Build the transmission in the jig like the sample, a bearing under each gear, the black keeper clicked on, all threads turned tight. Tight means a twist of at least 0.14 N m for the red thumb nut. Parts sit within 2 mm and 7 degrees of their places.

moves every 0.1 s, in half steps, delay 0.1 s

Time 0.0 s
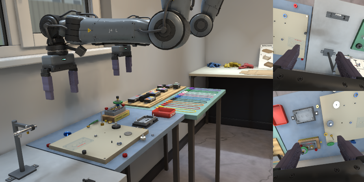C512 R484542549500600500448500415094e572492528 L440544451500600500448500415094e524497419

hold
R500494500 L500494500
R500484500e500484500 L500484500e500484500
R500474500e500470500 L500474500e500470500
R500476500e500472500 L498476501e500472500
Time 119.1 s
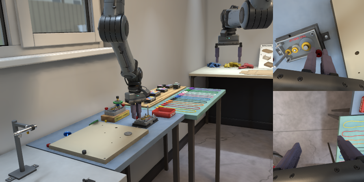C512 R616537566500600500408500540094e607487476 L497599551499600500404499471016e477491481

L500500500500606500500
L500500500500608500500
L500500500500606500500
L501500502500606500500
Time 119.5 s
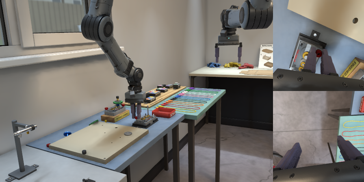C512 R616537566500600500408500540094e607487476 L497599551499600500414499551016e463488490

L501500502500606500500
L501500502500606500500
L500500500500606500500
L500500500500598500510
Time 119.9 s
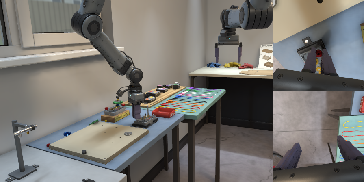C512 R616537566500600500408500540094e607487476 L497599551500600501480499598016e453484504

L500500500500562500507
L500500500500516500500
L500500500500458500500
L500500500500412500500
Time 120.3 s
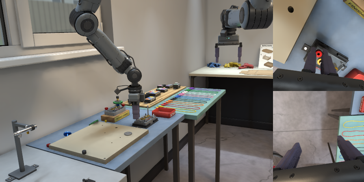C512 R616537566500600500408500540094e607487476 L497599551500600501512499599023e452483506

L502500499500394500500
L500500500500394500500
L500500500500394500500
L500500500500394500500
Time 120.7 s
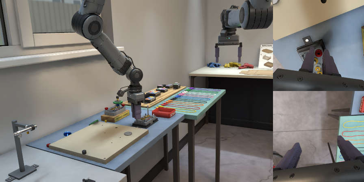C512 R616537566500600500408500540094e607487476 L497599551500600500437500578023e460487493

L500500500500394500500
L500500500501394502500
L500500500501394502500
L500500500500394500500
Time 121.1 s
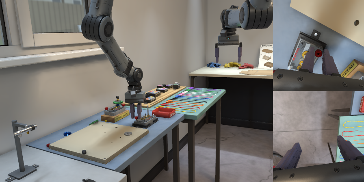C512 R616537566500600500408500540094e607487476 L497599551500600500400500506023e473491483

L500500500500394500500
L500500500500394500500
L503500501501394502500
L503500501501402502476
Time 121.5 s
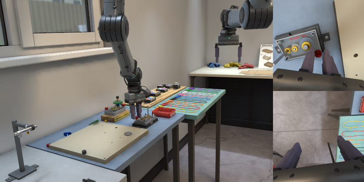C512 R616537566500600500408500540094e607487476 L497599550501600499429500430023e490492477

L501500502500440500500
L499500503500486500500
L498500501501542502500
L500500500501588502500
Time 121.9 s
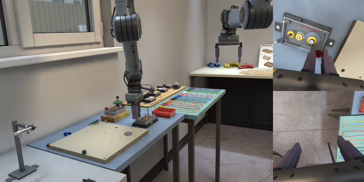C512 R616537566500600500408500540094e607487476 L497599551501600499454500411018e492492477

L498500501500606500500
L498500501500608500500
L501500502500608500500
L501500502500608500500
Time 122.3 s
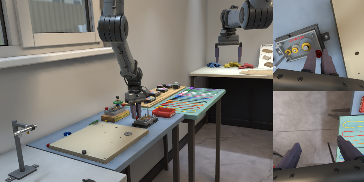C512 R616537566500600500408500540094e607487476 L497599550500600500404500471017e477491481

L501500502500608500500
L501500502500608500500
L501500502500606500500
L502500504500606500500
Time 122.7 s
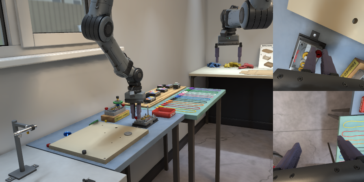C512 R616537566500600500408500540094e607487476 L497599550499600500414500551017e463488490

L504500503500608500500
L504500503500606500500
L503500501500606500500
L501500502500598500500
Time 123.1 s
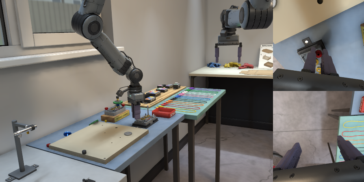C512 R616537566500600500408500540094e607487476 L497600550499600500480500598017e454484503

L501500502500560500500
L501500502500520500500
hold
hold
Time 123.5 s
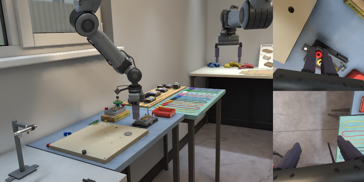C512 R616537566500600500408500540094e607487476 L497600551499600500517500599017e452482508

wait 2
L502500499500502500510
L502500499500496500506
L503500501500456500500
L501500502500414500500
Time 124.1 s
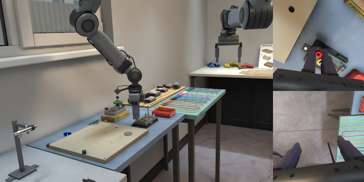C512 R616537566500600500408500540094e607487476 L497599551499600500504500600021e453483506

L500500500500396500500
L499500498500392500500
L499500498500392500500
L500502500500394500500
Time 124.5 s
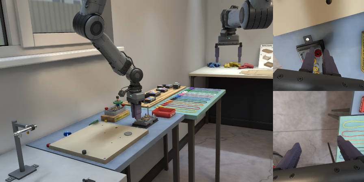C512 R616537566500600500408500540094e607487476 L497599551500600500429500570023e461488493

L500502500501394502500
L500500500501394502500
L499500498500394500500
L500500500500394500500
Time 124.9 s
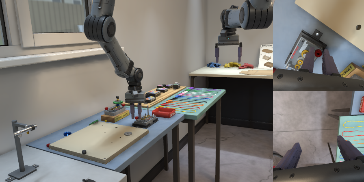C512 R616537566500600500408500540094e607487476 L497600550500600499400500495023e474491483

L503500501501396502500
L503500501501396502500
L501500502501394502500
L500500500501402502476
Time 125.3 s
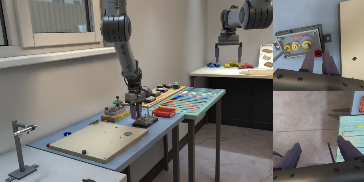C512 R616537566500600500408500540094e607487476 L497600551500600499436499423023e490492478

L500500500501438502500
L500500500500486500500
L498500501500542500500
L499500503500588500500
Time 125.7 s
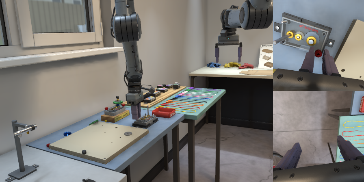C512 R616537566500600500408500540094e607487476 L497600551500600499447499415017e493492478

L498500501500606500500e424498511
L498500501500608500500
L500500500500608500500
L500500500500608500500
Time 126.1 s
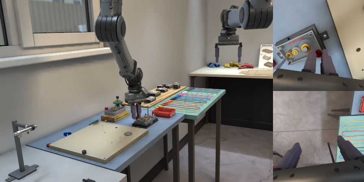C512 R616537566500600500408500540094e607487476 L497600551499600500402499481016e477491481

L501500502500608500500
L501500502500608500500
L501500502500608500500
L501500502500608500500
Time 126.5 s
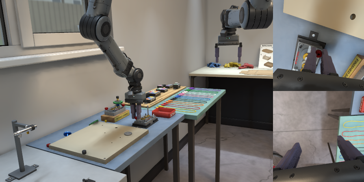C512 R616537566500600500408500540094e607487476 L497600551499600500420499560016e463488491

L501500502500606500500
L501500502500606500500
L503500501500606500500
L503500501500598500510
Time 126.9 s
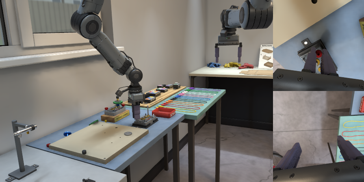C512 R616537566500600500408500540094e607487476 L497600551499600501490499599016e453484504

L500500500500562500507
L500498500500516500500
L502498499500460500500
L503500501500414500500
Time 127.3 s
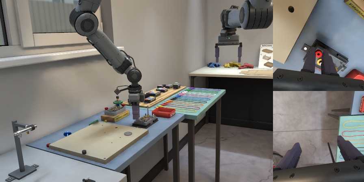C512 R616537566500600500408500540094e607487476 L497599551500600501504499600026e452483506

L502502499500394500500
L499500498500392500500
L497500499500394500500
L498500501500394500500
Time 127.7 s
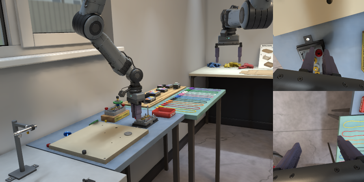C512 R616537566500600500408500540094e607487476 L497600551500600500430500571023e460487494

L500500500500392500500
L500500500500394500500
L500500500499394503500
L500500500501394502500
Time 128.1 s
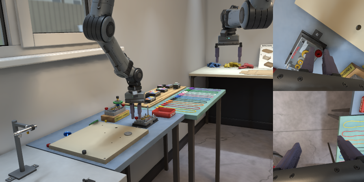C512 R616537566500600500408500540094e607487476 L497600550500600499400500495023e473491483

L503500501500394500500
L500500500500394500500
L501500502501396502500
L500500500501402502476
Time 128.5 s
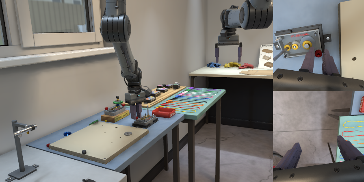C512 R616537566500600500408500540094e607487476 L497600551500600499436500423023e489492478

L500500500501438502500
L501500502501486502500
L499500503500544500500
L498500501500588500500
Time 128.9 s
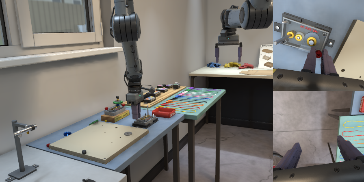C512 R616537566500600500408500540094e607487476 L497600550500600499447499415017e492492478

L498500501500606500500
L499500503500610500500
L499500503500608500500
L501500502502608499500
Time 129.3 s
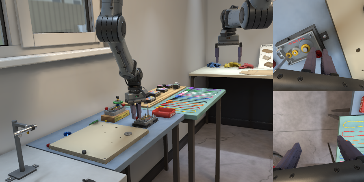C512 R616537566500600500408500540094e607487476 L497600550500600499402499480017e477491481

L502500504502610499500e427488543
L502500504500610500500
L502500504500608500500
L504500503500608500500
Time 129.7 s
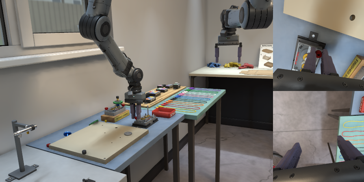C512 R616537566500600500408500540094e607487476 L497600550499600500419499559017e462488491

L504500503500610500500
L504500503501608497500
L504500503501608497500
L504500503500602500500
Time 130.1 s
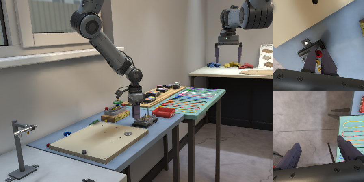C512 R616537566500600500408500540094e607487476 L497600550500600501489499599017e453483504

L503500501500562500500
L503500501500520500500
hold
hold
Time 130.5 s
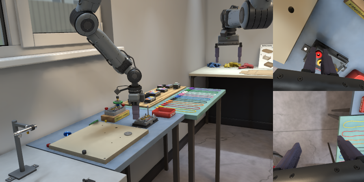C512 R616537566500600500408500540094e607487476 L497600551499600500517500599017e452482509

L503500501500502500510
L503500501500496500506
L503500501499456498500
L503500501500414500500
L503500501500396500500
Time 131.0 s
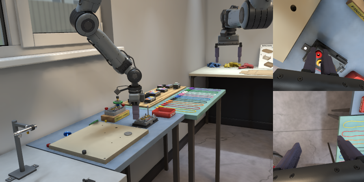C512 R616537566500600500408500540094e607487476 L497600551500600500494500600024e454484504

L499500498500392500500
L496500497500392500500
L499500498501394502500
L500502500501394502500
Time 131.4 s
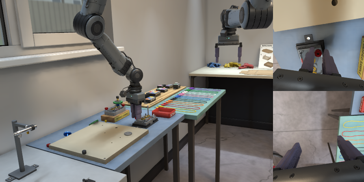C512 R616537566500600500408500540094e607487476 L497600551500600500422500563023e463488491

L500502500500394500500
L500500500500394500500
L500500500501394502500
L500500500501396502500
